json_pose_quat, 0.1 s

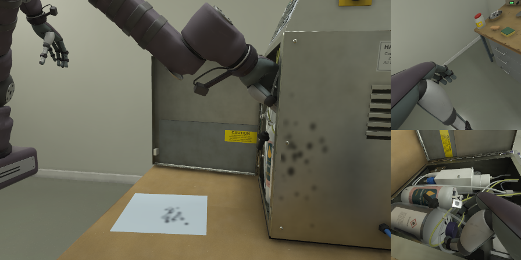R 86 -889 233, -14 -70 -70, 98 -20 0, 19, tips 15 17 140, 15 69 141, 7 34 78, -9 33 69, -23 33 61. L 482 -80 369, 0 0 -100, -100 0 0, 114, tips 15 24 137, 21 -109 141, 4 -109 141, -13 -110 136, -28 -111 118. Camera -512 -779 309, 97 15 -17, 16 -99 2
{"right": {"position": [0.086, -0.889, 0.233], "rotation": [0.247, 0.714, 0.582, -0.300], "gripper": 0.019, "thumb": [0.015, 0.017, 0.140], "index": [0.015, 0.069, 0.141], "middle": [0.007, 0.034, 0.078], "ring": [-0.009, 0.033, 0.069], "little": [-0.023, 0.033, 0.061]}, "left": {"position": [0.482, -0.080, 0.369], "rotation": [0.001, -0.707, 0.707, 0.001], "gripper": 0.114, "thumb": [0.015, 0.024, 0.137], "index": [0.021, -0.109, 0.141], "middle": [0.004, -0.109, 0.141], "ring": [-0.013, -0.110, 0.136], "little": [-0.028, -0.111, 0.118]}}

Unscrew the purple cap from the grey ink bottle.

{"right": {"position": [0.088, -0.890, 0.229], "rotation": [0.242, 0.724, 0.570, -0.304], "gripper": 0.028, "thumb": [0.014, 0.010, 0.140], "index": [0.015, 0.071, 0.141], "middle": [0.007, 0.035, 0.080], "ring": [-0.009, 0.032, 0.070], "little": [-0.023, 0.032, 0.063]}, "left": {"rotation": [0.001, -0.707, 0.707, 0.000]}}
